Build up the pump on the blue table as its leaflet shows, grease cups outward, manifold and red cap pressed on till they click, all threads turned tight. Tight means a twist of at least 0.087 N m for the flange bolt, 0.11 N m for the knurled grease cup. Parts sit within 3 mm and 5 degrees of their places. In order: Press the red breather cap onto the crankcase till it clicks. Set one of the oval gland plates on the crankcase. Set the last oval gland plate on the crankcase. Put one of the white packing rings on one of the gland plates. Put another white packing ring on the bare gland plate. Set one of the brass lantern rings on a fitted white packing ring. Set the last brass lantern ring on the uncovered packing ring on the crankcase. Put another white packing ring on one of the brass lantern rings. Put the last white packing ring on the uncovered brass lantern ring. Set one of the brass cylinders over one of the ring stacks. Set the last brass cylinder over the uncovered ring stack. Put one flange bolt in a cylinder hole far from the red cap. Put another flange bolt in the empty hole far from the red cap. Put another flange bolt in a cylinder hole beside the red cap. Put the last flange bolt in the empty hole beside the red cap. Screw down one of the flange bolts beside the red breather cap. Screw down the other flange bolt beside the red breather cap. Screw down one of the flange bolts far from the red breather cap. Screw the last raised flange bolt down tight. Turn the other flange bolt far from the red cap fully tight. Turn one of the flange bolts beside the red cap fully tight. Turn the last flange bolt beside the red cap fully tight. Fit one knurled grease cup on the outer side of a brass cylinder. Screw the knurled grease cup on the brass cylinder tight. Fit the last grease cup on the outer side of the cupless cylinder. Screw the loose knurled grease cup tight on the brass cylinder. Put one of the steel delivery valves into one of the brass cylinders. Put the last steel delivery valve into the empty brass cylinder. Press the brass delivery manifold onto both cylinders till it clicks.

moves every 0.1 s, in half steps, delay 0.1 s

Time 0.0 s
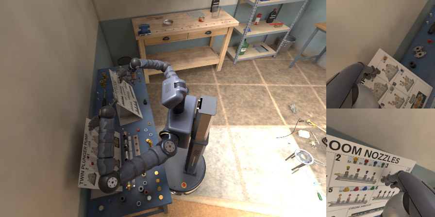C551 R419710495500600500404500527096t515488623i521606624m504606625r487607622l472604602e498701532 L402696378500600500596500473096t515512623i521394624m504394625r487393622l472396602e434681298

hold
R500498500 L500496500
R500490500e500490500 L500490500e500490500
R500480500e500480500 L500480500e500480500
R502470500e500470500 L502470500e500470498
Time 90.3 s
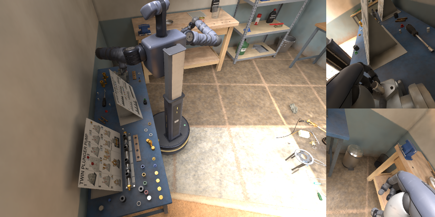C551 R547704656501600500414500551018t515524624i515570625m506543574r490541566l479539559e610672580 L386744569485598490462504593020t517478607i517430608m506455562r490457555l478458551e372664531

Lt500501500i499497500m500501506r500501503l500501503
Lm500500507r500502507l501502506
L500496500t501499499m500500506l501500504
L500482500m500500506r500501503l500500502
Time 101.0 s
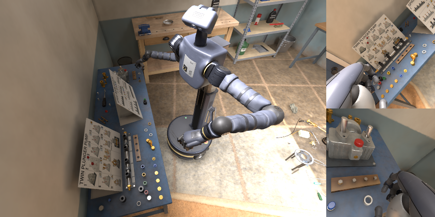C551 R430753595492599490414498551018t517524606i517570608m506544574r490540566l479539560e535711578 L526676337500600500600500498023t517479606i516427608m506456574r490460566l479461560e621650360

R500514500 L510500488500492500500
hold
hold
hold
hold
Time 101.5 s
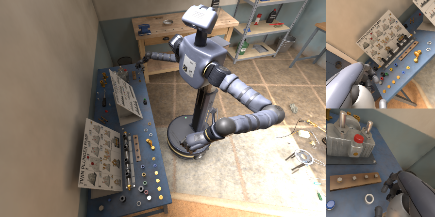C551 R430755595492599490414498551018t517524606i517570608m506544574r490540566l479539560e535711577 L527676335500600500600500501023t517479606i516427608m506456574r490460566l479461560e622650361

R493510493
R485520487
R483528487 L500500500
R488532490
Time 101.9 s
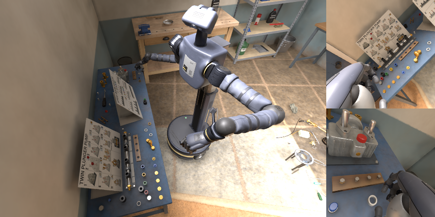C551 R427759593492599490414498551018t517524606i517570608m506544574r490540566l479539560e532713576 L527676335500600500600500501023t517479606i516427608m506456574r490460566l479461560e622650361

R495528495
R500522498
R502512500
hold
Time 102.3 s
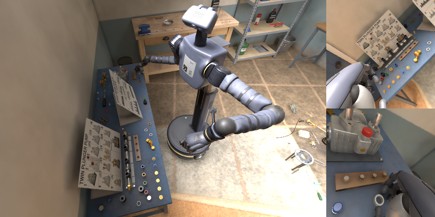C551 R427764593492599490414498551018t517524606i517570608m506544574r490540566l479539560e531714574 L528676335500600500600500501023t517479606i516427608m506456574r490460566l479461560e622650361

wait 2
R500502500
R500506500
R500508500
R500506500
